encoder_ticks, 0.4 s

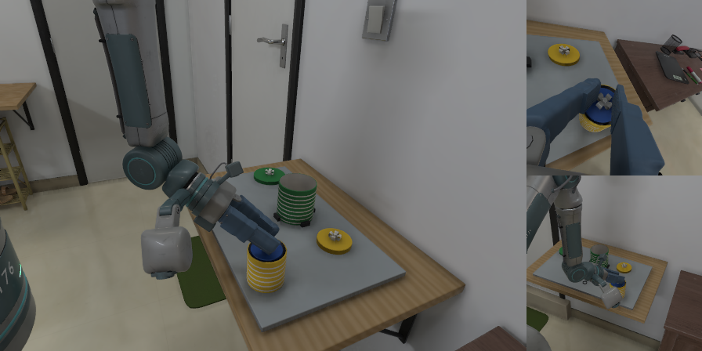R joints -1 49 129 -144 56 -9, 592 -110 112, 70 -47 -54, -49 -86 11, 23. Torso joints 277. Camera 404 -504 477, 35 81 -46, 93 -37 4
2038,2604,3515,404,2682,1947,23,277

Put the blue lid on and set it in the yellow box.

2039,2609,3510,403,2682,1947,38,277
